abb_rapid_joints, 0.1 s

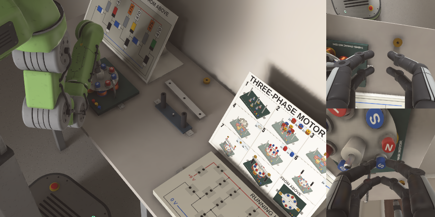R joints -31 -22 50 79 158 112 14, 402 70 855, 8 34 -94, -96 29 2, 14, tips 18 -14 146, 18 16 146, -18 6 142, -18 -6 143. L joints 0 -42 70 82 124 142 27, 379 196 890, 0 0 -100, 13 99 0, 24, tips 18 20 147, 18 -20 147, -18 -20 147, -18 20 146. Torso joints 740. Base. Camera -352 -910 2005, 52 41 -75, 62 -78 0
T_ROB_R: MoveAbsJ [-31.2,-21.8,49.7,78.7,157.7,112.0,14.2], vmax, fine, tool0;
T_ROB_R: g_MoveTo 13.6;
T_ROB_R: Set_thumb [18.2,-13.9,146.4];
T_ROB_R: Set_index [18.4,15.7,146.2];
T_ROB_R: Set_middle [-18.4,5.5,142.2];
T_ROB_R: Set_ring [-18.4,-6.1,142.5];
T_ROB_L: MoveAbsJ [-0.2,-42.0,70.3,81.9,124.4,142.2,26.9], vmax, fine, tool0;
T_ROB_L: g_MoveTo 24.3;
T_ROB_L: Set_thumb [18.3,20.1,147.0];
T_ROB_L: Set_index [18.4,-20.2,147.1];
T_ROB_L: Set_middle [-18.4,-20.2,146.8];
T_ROB_L: Set_ring [-18.4,20.0,146.5];
Set_torso [739.8];
Set_base [0.0,0.0,0.0];

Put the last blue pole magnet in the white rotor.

T_ROB_R: MoveAbsJ [-31.4,-21.8,49.4,79.1,157.4,111.2,16.7], vmax, fine, tool0;
T_ROB_R: g_MoveTo 0.0;
T_ROB_R: Set_thumb [18.2,-0.1,140.3];
T_ROB_R: Set_index [18.4,-3.4,137.7];
T_ROB_R: Set_middle [-18.4,-2.7,138.4];
T_ROB_R: Set_ring [-18.4,1.9,138.7];
T_ROB_L: MoveAbsJ [-0.3,-42.1,70.4,81.9,124.4,142.3,26.9], vmax, fine, tool0;
T_ROB_L: Set_index [18.4,-20.1,147.1];
T_ROB_L: Set_middle [-18.4,-20.0,146.7];
T_ROB_L: Set_ring [-18.4,19.9,146.4];
Set_base [0.0,-0.1,0.0];
